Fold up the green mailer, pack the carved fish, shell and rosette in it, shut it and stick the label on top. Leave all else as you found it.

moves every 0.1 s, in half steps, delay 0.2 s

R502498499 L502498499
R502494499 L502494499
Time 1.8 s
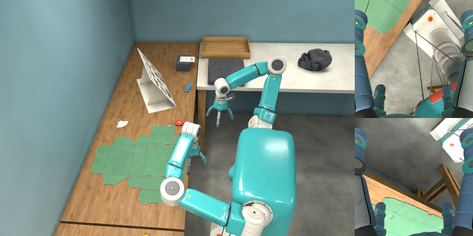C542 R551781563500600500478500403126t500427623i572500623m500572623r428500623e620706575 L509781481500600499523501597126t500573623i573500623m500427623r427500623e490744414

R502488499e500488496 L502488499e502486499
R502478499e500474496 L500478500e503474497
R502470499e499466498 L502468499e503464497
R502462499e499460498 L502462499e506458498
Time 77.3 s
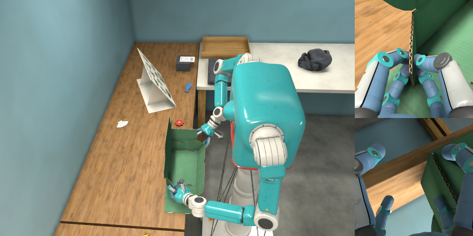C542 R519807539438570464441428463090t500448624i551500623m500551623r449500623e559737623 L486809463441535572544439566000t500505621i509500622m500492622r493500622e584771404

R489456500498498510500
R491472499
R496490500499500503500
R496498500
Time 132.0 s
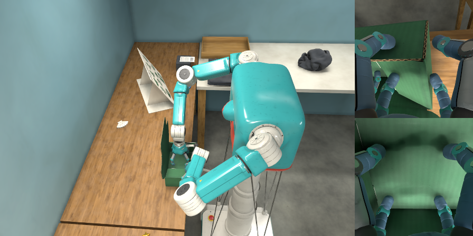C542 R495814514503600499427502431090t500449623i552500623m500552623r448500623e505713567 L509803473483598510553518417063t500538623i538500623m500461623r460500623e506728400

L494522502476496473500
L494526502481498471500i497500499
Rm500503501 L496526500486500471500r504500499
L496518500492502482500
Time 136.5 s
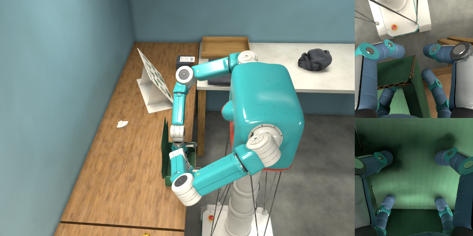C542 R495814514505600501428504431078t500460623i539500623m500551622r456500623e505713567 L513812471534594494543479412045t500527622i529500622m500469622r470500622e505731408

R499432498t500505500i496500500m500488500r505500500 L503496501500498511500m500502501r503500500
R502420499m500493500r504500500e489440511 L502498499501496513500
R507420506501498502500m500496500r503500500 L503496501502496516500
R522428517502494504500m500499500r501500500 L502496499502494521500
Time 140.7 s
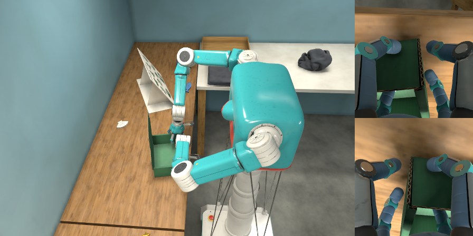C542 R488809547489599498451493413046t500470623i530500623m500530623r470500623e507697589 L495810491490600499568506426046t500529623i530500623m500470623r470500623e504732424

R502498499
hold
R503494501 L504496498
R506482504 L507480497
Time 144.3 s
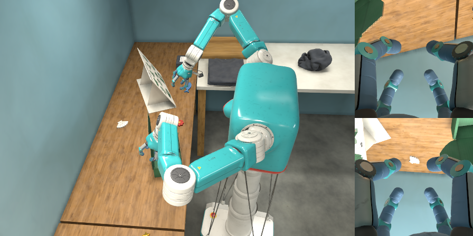C542 R498730579460591512428476435046t500470623i530500623m500530623r470500623e566646616 L463732459460591511528524407046t500529623i530500623m500470623r470500623e493679381

B499488438
B499486447
B499485458
R499496498501500502500 L501498497 B500483471
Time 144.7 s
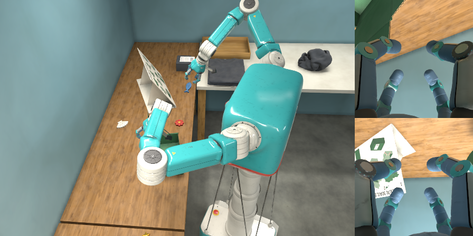C542 R516730592462591519417476449046t500470623i530500623m500530623r470500623e589646616 L459732480463591518511524403046t500529623i530500623m500470623r470500623e475679398

B503482483
L501498497 B511481494
L499498498 B523481508
R494502502 B536482526
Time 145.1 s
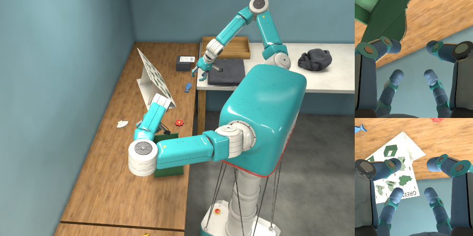C542 R524730597463590522414475456046t500470623i530500623m500530623r470500623e598646615 L458732489464591522503524403046t500529623i530500623m500470623r470500623e466679407

R487502501 B546484535
B555485541
L501498497 B561487544
B562489544
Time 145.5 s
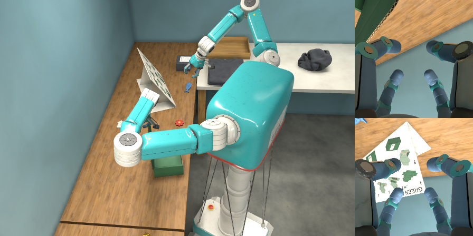C542 R505730606463590521414475455046t500470623i530500623m500530623r470500623e580646625 L442732498464591521504524403046t500529623i530500623m500470623r470500623e452679415

B560491544
B556492543
B547494540
B536495536
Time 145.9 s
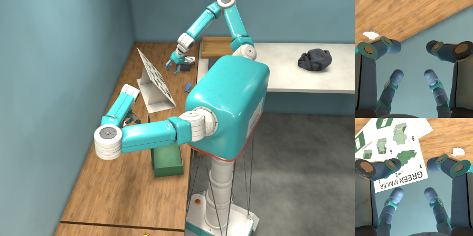C542 R479731616462590520416476451046t500470623i530500623m500530623r470500623e554646638 L421733504463591519509524403046t500529623i530500623m500470623r470500623e435679422

B523495532
B510496529
B503497524
B501498524
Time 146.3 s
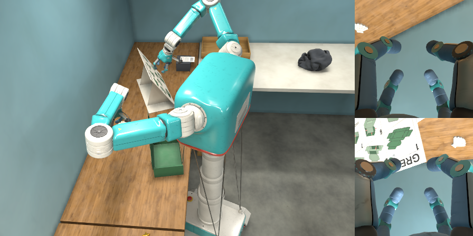C542 R464731616461590517420476446046t500470623i530500623m500530623r470500623e537646643 L413733501462591517515524404046t500529623i530500623m500470623r470500623e433679420

B499499535
B498500547
R498498496 B497501556
L501498497 B496502563
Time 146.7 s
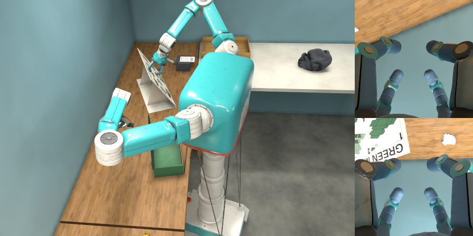C542 R456730609459590513426475438046t500470623i530500623m500530623r470500623e525646643 L417732489460591513525524406046t500529623i530500623m500470623r470500623e445679410

B495504568
R500498500 B495507572
L499498498 B495509576
B496510577
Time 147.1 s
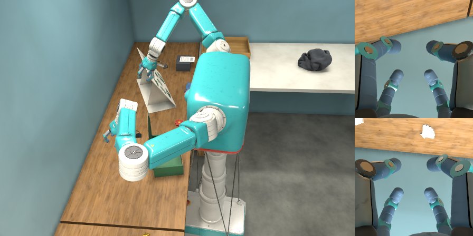C542 R442730592457590505439475425046t500470623i530500623m500530623r470500623e503646639 L427732467458591505542524413046t500529623i530500623m500470623r470500623e469679395

B496512575
B496515566
B496517558
B497519549
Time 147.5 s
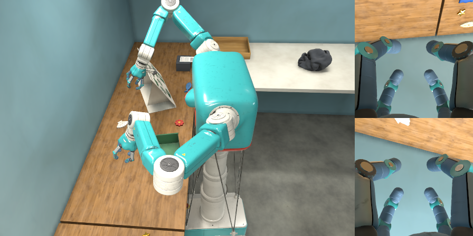C542 R430730571457590496456475414046t500470623i530500623m500530623r470500623e480646630 L441732446458591496559524423046t500529623i530500623m500470623r470500623e497679384

B498521539
L498498501 B499522526
hold
R506496504
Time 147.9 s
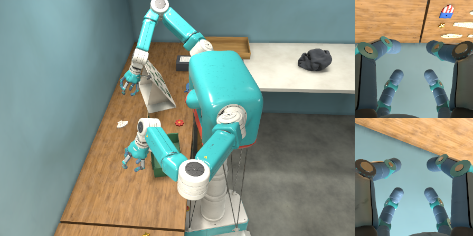C542 R426730561458590492464476410046t500470623i530500623m500530623r470500623e470646624 L449733437459591492567524429046t500529623i530500623m500470623r470500623e512679382

hold
L503496501
hold
hold
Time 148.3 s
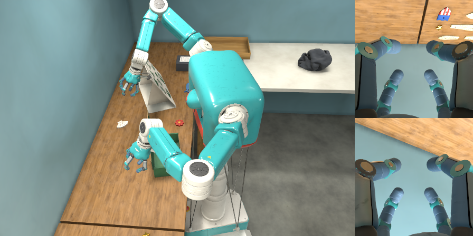C542 R426730560458590491466475409046t500470623i530500623m500530623r470500623e470646624 L451732436459591492568524430046t500529623i530500623m500470623r470500623e514679382

hold
R499504503499504498500t500499500m500501500r499500500 B500500500
R485544515496528491500t500491500i509500500m500509500r491500500
R477586529490552482500t500483500i517500500m500517500r482500500
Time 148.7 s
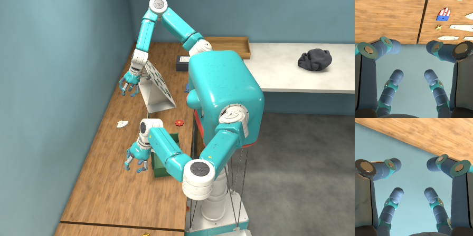C542 R426731559459591491465475410046t500470623i530500623m500530623r470500623e469646623 L452732436459591492568524431046t500529623i530500623m500470623r470500623e515679382

R465606541489564479500t500480500i520500500m500520500r480500500 L497498503
R459610543491566478500e457560481 L490500506500502500500
R468606542491564478500e460560478
R472602538489562479500 L508494499
